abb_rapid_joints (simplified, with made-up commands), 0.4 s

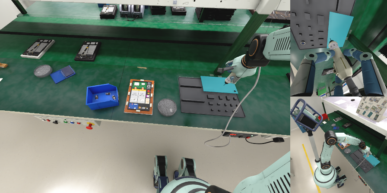R joints 17 6 110 -11 25 13, 493 -186 196, 41 -26 -87, 83 -28 48, 28, tips 0 -19 144, 19 12 144, -21 12 145. Torso joints 160. Base. Head 5 58. Camera 50 216 636, 53 5 -85, 9 -100 0
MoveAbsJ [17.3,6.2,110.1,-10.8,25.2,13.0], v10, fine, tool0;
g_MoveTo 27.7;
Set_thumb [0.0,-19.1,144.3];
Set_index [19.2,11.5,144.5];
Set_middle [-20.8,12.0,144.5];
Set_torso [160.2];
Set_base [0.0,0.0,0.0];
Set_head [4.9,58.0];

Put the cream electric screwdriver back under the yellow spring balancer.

MoveAbsJ [3.6,4.2,110.3,-25.1,31.0,36.3], v300, fine, tool0;
g_MoveTo 13.1;
Set_thumb [-2.0,8.9,128.2];
Set_index [-12.9,-10.4,117.5];
Set_middle [17.2,-14.8,107.6];
Set_base [0.0,0.1,0.0];
